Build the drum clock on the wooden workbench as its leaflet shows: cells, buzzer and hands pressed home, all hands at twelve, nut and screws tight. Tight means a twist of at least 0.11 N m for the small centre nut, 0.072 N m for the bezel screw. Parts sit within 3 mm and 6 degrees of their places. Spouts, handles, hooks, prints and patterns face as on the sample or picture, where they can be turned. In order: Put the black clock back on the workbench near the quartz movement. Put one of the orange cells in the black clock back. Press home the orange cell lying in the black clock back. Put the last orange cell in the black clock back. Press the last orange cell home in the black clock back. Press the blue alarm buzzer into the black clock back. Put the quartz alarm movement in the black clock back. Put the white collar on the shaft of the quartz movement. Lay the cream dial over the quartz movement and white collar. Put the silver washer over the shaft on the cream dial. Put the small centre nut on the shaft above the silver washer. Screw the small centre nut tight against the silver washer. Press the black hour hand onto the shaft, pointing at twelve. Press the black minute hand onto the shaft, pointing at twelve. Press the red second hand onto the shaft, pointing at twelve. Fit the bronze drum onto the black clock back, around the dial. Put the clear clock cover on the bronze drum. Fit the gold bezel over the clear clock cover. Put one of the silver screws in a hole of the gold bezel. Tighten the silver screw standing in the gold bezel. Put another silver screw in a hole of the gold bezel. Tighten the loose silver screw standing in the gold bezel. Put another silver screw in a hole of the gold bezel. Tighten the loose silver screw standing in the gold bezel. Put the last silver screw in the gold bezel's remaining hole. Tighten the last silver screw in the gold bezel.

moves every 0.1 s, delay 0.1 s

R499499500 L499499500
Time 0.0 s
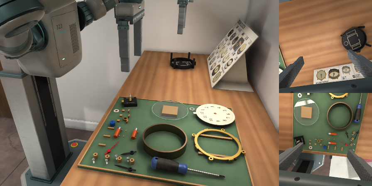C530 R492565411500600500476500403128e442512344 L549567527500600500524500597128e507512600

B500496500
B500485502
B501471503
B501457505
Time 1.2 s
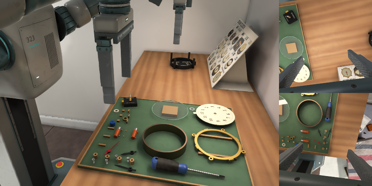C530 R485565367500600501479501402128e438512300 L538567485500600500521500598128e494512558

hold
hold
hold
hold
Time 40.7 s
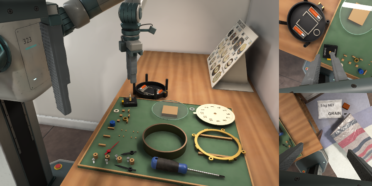C530 R459545302500600500427500432128e387517279 L489603455500600501530501405028e502510535

L470500434499537501500
L470502434499537501500
L472510437499537500500
L474520443499536500500
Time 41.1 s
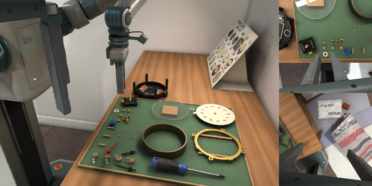C530 R459545302500600500427500432128e387517279 L479603433500600501488501401028e508508508

L480531457499533500500
L486537471499528500500
L493534485499519500500e507526476
L496526494e505519487
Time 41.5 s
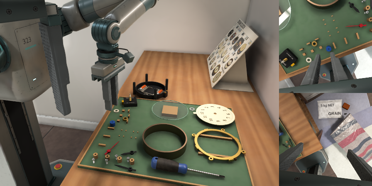C530 R459545302500600500427500432128e387517279 L472611417500600501452501412028e511516487

L498514499e503511495
Le502506499
L499502501499500500500
hold
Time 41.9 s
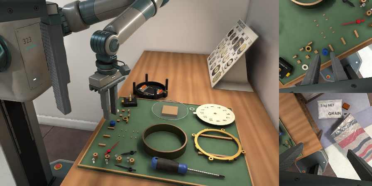C530 R459545302500600500427500432128e387517280 L472618415500600501444500417028e512521484

hold
hold
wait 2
L500499502
hold
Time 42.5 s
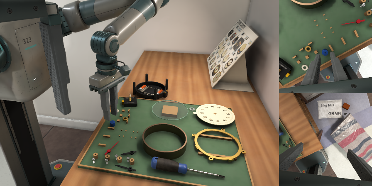C530 R459545302500600500427500432128e387517280 L472618415500600500444500417028e512521484

hold
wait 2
L501502500
L502505499
L503510498
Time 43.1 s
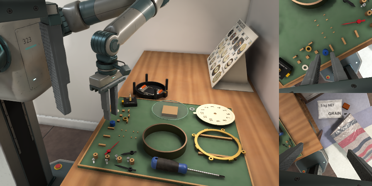C530 R459545302500600500427500432128e387517280 L472618415500600500444500417028e512521484

L502513499
L500513500
L499511501
L499509501
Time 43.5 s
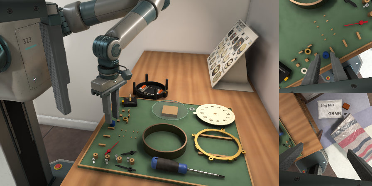C530 R459545302500600500427500432128e387517280 L473622415500600500444500417028e513524483

L499507501
hold
hold
hold
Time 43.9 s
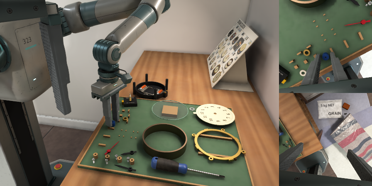C530 R459545302500600500427500432128e387517280 L473625415500600500444500417028e513526483

hold
L500499501500500500472
hold
hold
L499500501
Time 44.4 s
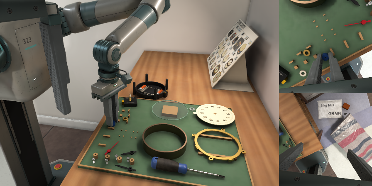C530 R459545302500600500427500432128e387517280 L473625415500600500444500417018e513526483

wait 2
L499497501
L499493501e498493500
L499482501500501500500
L499469501500502500500
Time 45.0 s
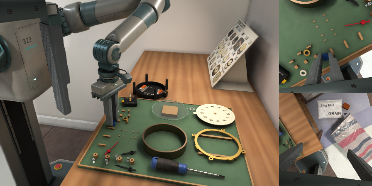C530 R459545302500600500427500432128e387517280 L473624415500600500444500417018e513526483

L501457505500508500500
L505451511500519500500
L512453523500529500500
L519462536500536500500
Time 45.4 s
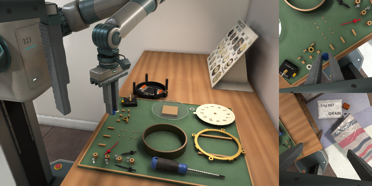C530 R459545302500600500427500432128e387517280 L474611416500600500434500425018e511518487

L525475548500539500500
L529487555500541500500e500509569
L531494558500541500500e497513571
L531498558501541500500e494515571
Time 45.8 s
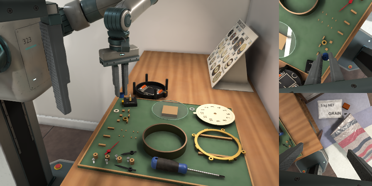C530 R459545302500600500427500432128e387517280 L482603431500600499409500460018e511516506

L531499559501541500500e490518570
L531500559501541500500e486519569
L531500559500541500500e482520568
L531502559500541499500e479521564
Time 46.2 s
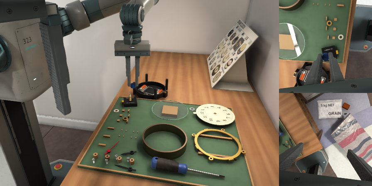C530 R459545302500600500427500432128e387517279 L493603450499600500400499505018e508522530

L529505555500539499500e479522556
L525511548501535499500e481521547
L519514536501526500500e486518533
L511516522
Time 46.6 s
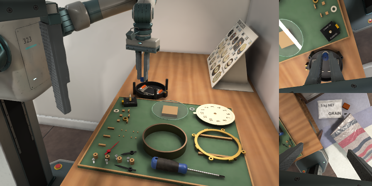C530 R459545302500600500427500432128e387517279 L502605467500600500411500545018e501528550

L505513511500507500500
hold
L500503501500501499500
hold
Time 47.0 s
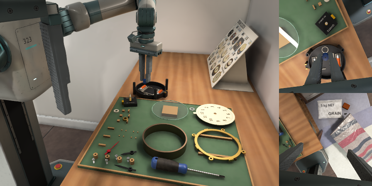C530 R459545302500600500427500432128e387517279 L504609471499600500415500553018e499532555

hold
L499499501
L499500501
L499506501
L500514500
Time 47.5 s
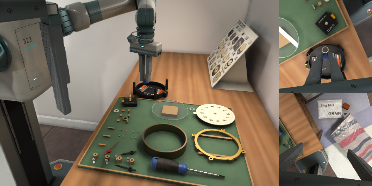C530 R459545302500600500427500432128e387517279 L504609471500600500416500554018e499532555

L500525500
L500532500
L499532500499500500500
L499528501
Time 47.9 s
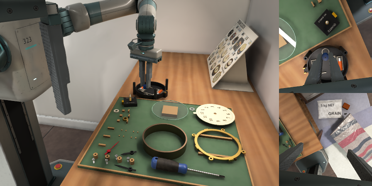C530 R459545302500600500427500432128e387517279 L504617471500600500415500553018e500536554

L499521501
L499515501e502507497
L499511501500500500500
L499509500
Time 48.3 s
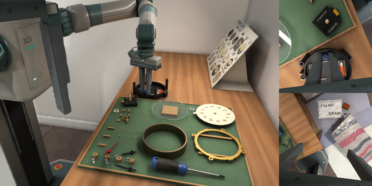C530 R459545302500600500427500432128e387517279 L504625471500600500416500553018e501542554

L499508501
L499508501
L499509501
hold
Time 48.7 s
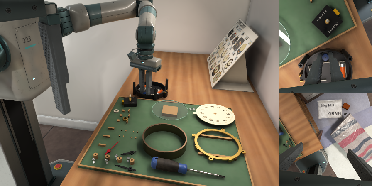C530 R459545302500600500427500432128e387517279 L504626471500600500416500553018e501542554

L499506501
L499504501
L499502501
L499500501
hold
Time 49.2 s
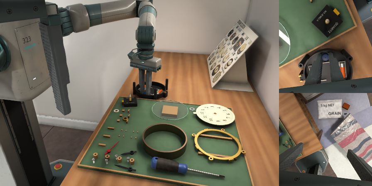C530 R459545302500600500427500432128e387517279 L504626471500600500416500554018e501542554

hold
hold
L499499501
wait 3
L499499501500500500510
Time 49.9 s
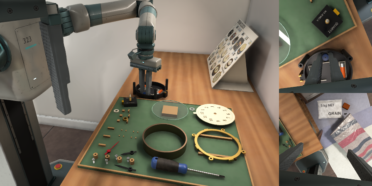C530 R459545302500600500427500432128e387517279 L504626471500600500416500554018e501542554

L499499501500500500506
hold
hold
hold
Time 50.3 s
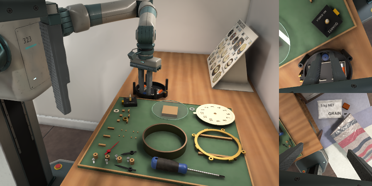C530 R459545302500600500427500432128e387517279 L504626471500600500416500554024e501542554

L500496501
L500489501
L499478501
L499469500500499500500
L499464500500498500500
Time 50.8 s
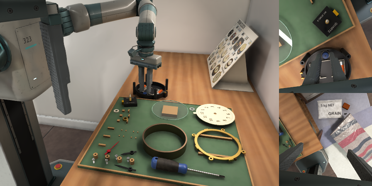C530 R459545302500600500427500432128e387517279 L504621471500600500416500554024e501540554

L499463500500490500500
L498465500500474500500e496477500
L495469497500459500500e498477496
L491475493500448500500e500477491
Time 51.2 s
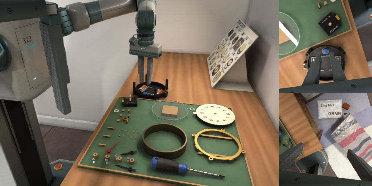C530 R459545302500600500427500432128e387517279 L504610470500600500408500539024e499534555

L486480488500444501500
L483486484500443501500
L481490481500443500500
L480495480500442500500e509484476
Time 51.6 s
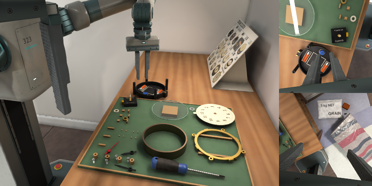C530 R459545302500600500427500432128e387517279 L500604466500600500402500478024e500527552

L479498480500442500500e509484474
L479501480500442500500e509485473
L480505481500442500500e509489473
L481509482500442500500e509492473
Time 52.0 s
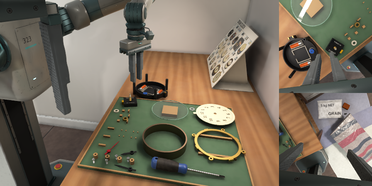C530 R459545302500600500427500432128e387517279 L493603459500600500436500424024e503522544

L483514484500444500500e510497475
L487519488500448500500e510503479
L490521492499457500500e508506485
L494519496499473500500e506508491
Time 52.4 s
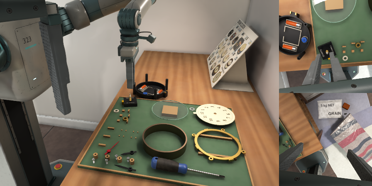C530 R459545302500600500427500432128e387517279 L489608454500600500492500400024e506520535

L497514499e504508497
L498508501e502505498
hold
hold
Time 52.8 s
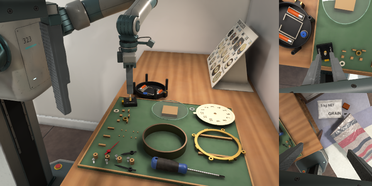C530 R459545302500600500427500432128e387517279 L488613453500600500509500400024e507522533

L500499501500500500500
hold
L500500501500500500540
L500504501500499500500
L500509501
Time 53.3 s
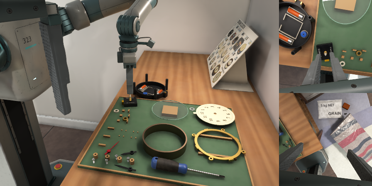C530 R459545302500600500427500432128e387517279 L488613453500600500509500400039e507522533

L500517501
L500522501500499500500
L499523501
L499519501
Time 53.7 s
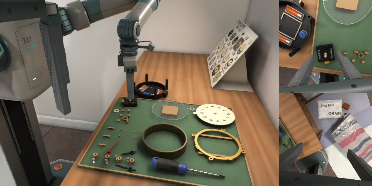C530 R459545302500600500427500432128e387517279 L488617453500600500510500400064e509525532

L499514501
L499510501
L499507501
hold
